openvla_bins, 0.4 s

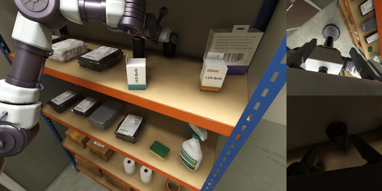R 97 -260 689, 43 -13 89, 88 28 -38, 100. L -626 -142 441, 2 79 61, 96 -20 22, 104. Camera 1686, -2 -79 -62

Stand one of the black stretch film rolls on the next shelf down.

139 128 137 128 128 128 245 128 128 128 128 128 128 255
